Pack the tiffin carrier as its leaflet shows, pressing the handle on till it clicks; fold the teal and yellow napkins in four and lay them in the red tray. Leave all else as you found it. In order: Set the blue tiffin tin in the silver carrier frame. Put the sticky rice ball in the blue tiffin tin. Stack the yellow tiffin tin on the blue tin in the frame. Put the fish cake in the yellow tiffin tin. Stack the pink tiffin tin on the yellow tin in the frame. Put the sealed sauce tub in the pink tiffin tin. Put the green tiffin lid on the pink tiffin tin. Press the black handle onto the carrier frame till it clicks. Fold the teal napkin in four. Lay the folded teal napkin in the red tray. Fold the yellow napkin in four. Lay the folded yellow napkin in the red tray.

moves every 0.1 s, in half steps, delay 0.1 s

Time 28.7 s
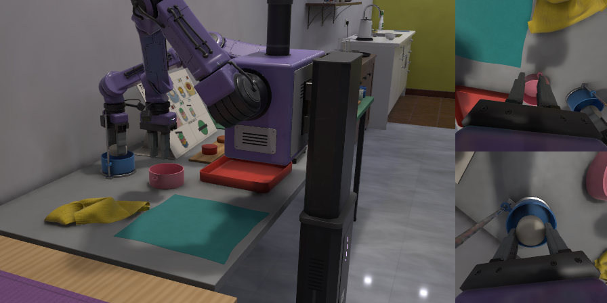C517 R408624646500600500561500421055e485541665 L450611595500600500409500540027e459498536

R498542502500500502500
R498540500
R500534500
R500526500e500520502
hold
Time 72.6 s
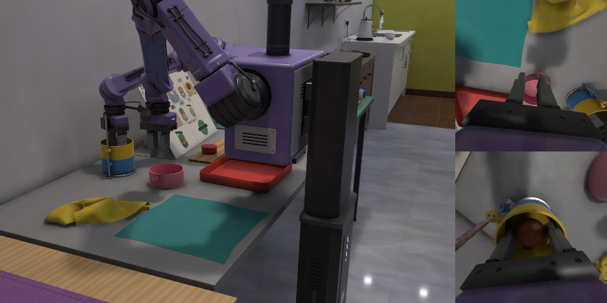C517 R408625647500600499561500421064e486544667 L450611595500600500409500540027e459498536

R500418498
R500408498
R506410499
R529426499e528454524
R557446499e544450545
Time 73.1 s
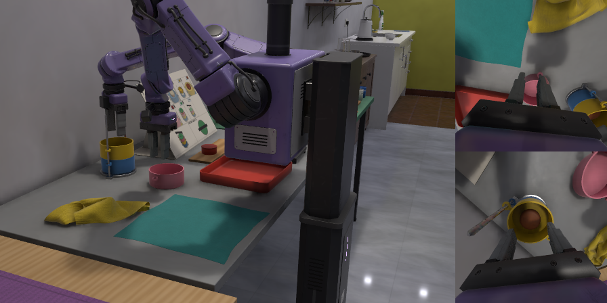C517 R409606646500600500561500421064e488535667 L450611595500600500409500540027e459498536

R586470496e558448560
R605488496e566448561
R612500499e570456560
R613506505e573466557
R608510519e577476557
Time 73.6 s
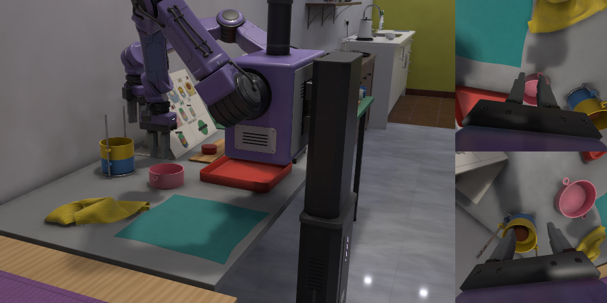C517 R429601646499600500561500421064e501523680 L450611595500600500409500540027e459497536

R603518536500500498503e578490560
R593522555
R584528569
R577530578
R572532581498500498505e583530555 L502500502
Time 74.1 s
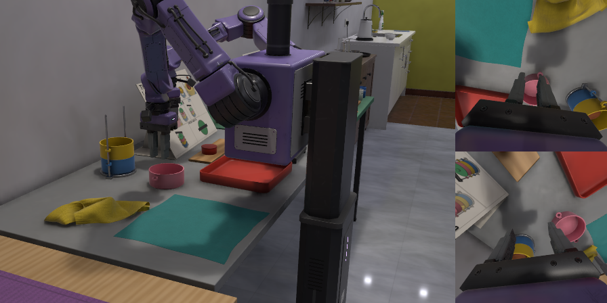C517 R452606659499600500561500421067e523521696 L450611595500600500409500540027e459498536

R572534581e586536551 L508504510
R572534581e589540546 L518510522
R574532581e592542538 L529516538
R574532581502500498504e596548533 L539520552
R572532581 L544522559
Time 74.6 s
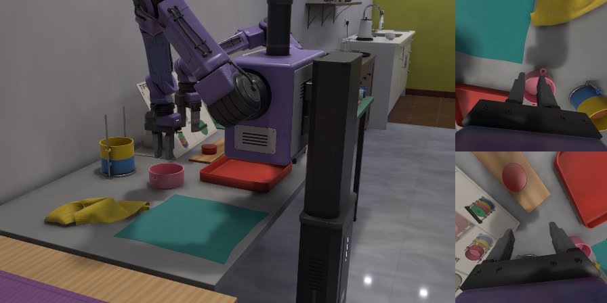C517 R467612675500600499561499421076e539529705 L454613600500600500409500540027e459498540

R570534579 L544526557
R562544569 L539532552
R550554556500500500500 L534540545
R533564539 L525548531
R518568524 L514554521
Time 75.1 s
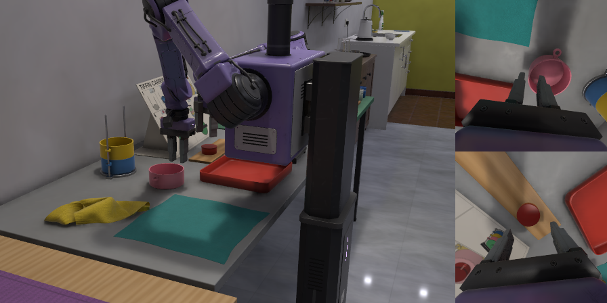C517 R482623692499600499561500421076e560543709 L464622613500600499409500540027e462504558

R508570510 L506556509
R502564502 L502556502
R500554500 L500546498
R500540500 L500534500
R502522498 L500520498
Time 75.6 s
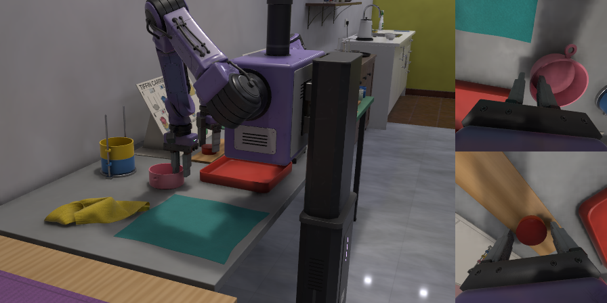C517 R483636693500600499561499421076e557544710 L464633614500600499409500540027e462509565

R500508498
hold
hold
L500500500
L500500500500500500473
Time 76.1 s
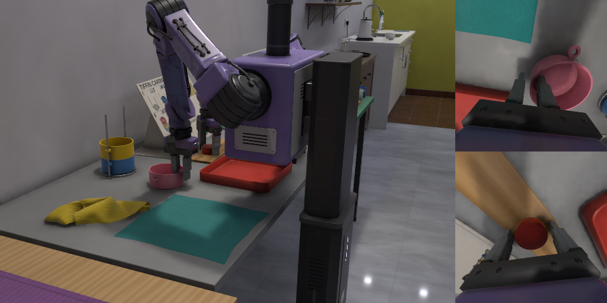C517 R483638693500600499561500421076e556544710 L464635614500600500409500540027e462511566

hold
hold
hold
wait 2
L500488500
L500476500
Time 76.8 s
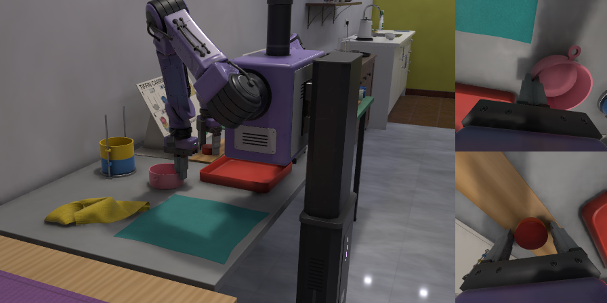C517 R483638693500600499561500421076e556544710 L464635614500600500408500540004e462511566

L500458502
L500444502
L495434507
L487428514500498500500
L477426526500494500500
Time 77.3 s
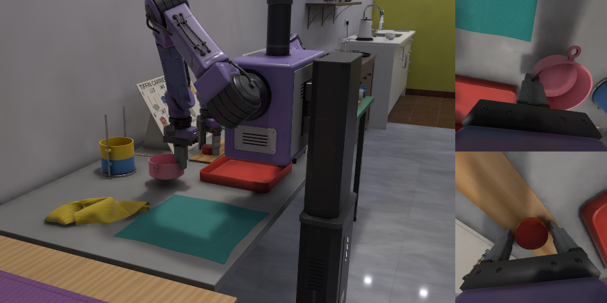C517 R483638693500600499561500421076e556544710 L464625614500600500409500540004e463506561

L469424537500492500500
L458424547500490500500
L453424552502488500500e491500492
Re502506500 L451426556502486500500e492504500
L451426556502488500500e497506507
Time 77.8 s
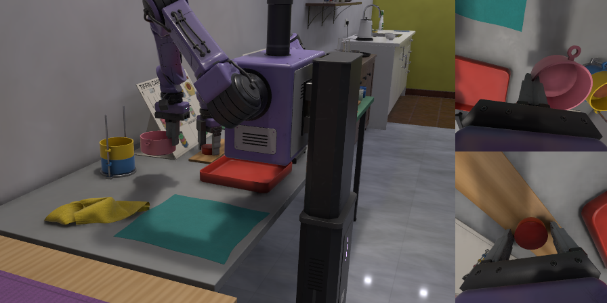C517 R483638693500600499561500421076e556544710 L457608623500600500406501534004e462503556

L453426556500488502500e501510515
L453426554500488502500e502512519
L447434551500488502500
L440444546502492500500
R500500500 L432462538502494500500
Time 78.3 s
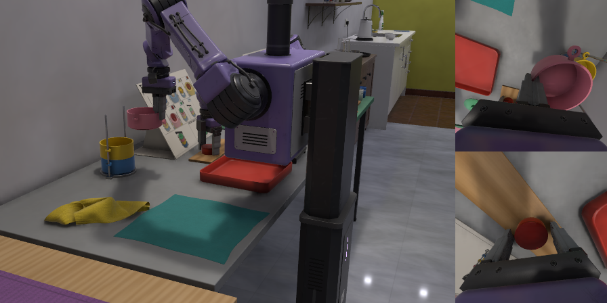C517 R483638693500600499561500421076e556545710 L445591635500600500403500525004e461505559

L427478529
L426492523
L427498519
L434506516
L445510512
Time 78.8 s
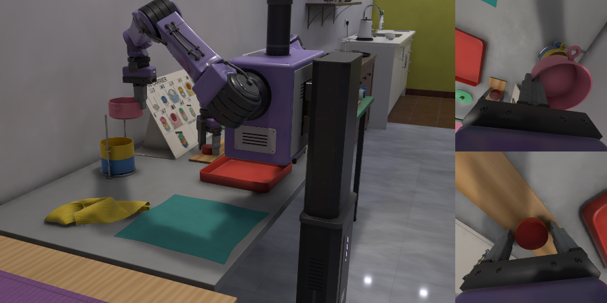C517 R483638693500600499561500421076e556545710 L429586642501600500403501522004e458514565

L464514507
L483512503
L498508502
hold
hold
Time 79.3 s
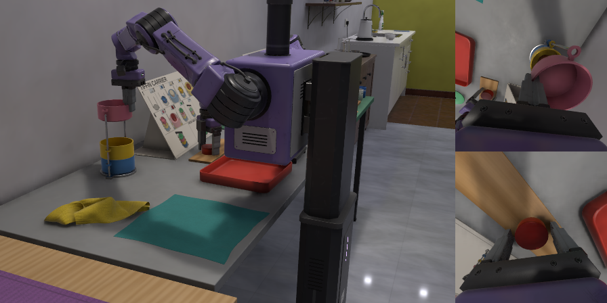C517 R483638693500600499561500421076e556545710 L421589644500600500403500522004e456520568

hold
hold
L500500498
L500502498
L498504498500498502500
L498508498
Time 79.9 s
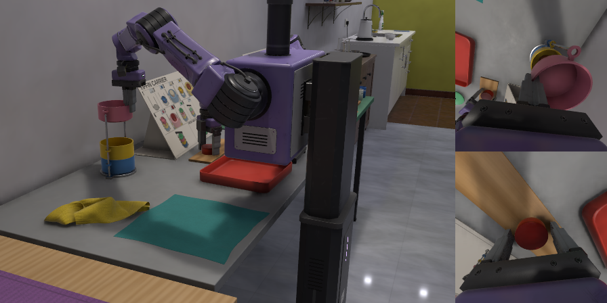C517 R483638693500600499561500421076e556545710 L421589644500600500403500522004e455520568

L500510498
L500512500
L500512500
L500512500
L500512498500500500500
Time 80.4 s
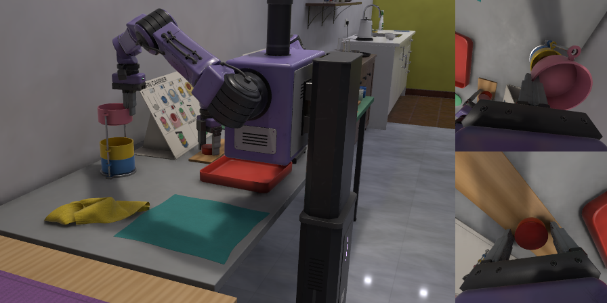C517 R483638693500600499561500421076e556545710 L421592644500600500402500521004e455521568

L500512498
L498512498
L498510500
L500506500
hold
